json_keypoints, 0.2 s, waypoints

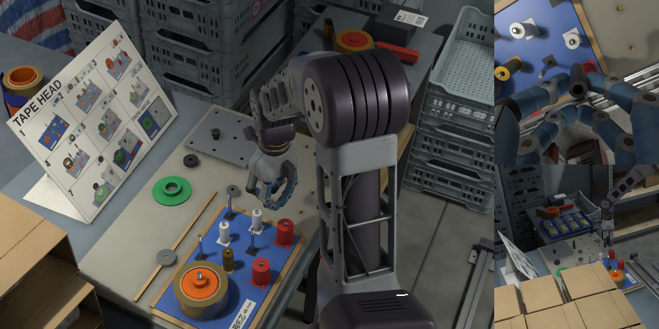R 590 -303 172, 0 -1 -100, -42 -91 1, 10, tips 18 -12 146, 18 15 146, -18 6 147, -18 -5 147. Base. Camera 232 489 1169, 32 -61 -72, -89 -46 0
{"arm": {"points": [589.4, -301.0, 292.0, 596.0, -288.8, 171.8, 583.2, -316.4, 172.2], "thumb": [18.4, -11.7, 146.2], "index": [18.4, 14.7, 146.3], "middle": [-18.4, 6.0, 146.9], "ring": [-18.4, -5.3, 147.2]}, "base": [0.0, 0.0, 0.000]}

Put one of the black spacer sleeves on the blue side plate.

{"arm": {"points": [593.2, -263.8, 288.0, 597.6, -255.3, 168.0, 589.3, -273.5, 168.0], "thumb": [18.4, -5.9, 143.7], "index": [18.4, 5.1, 142.7], "middle": [-18.4, -5.1, 141.8], "ring": [-18.4, 6.4, 142.1]}, "base": [0.0, 0.1, 0.000]}
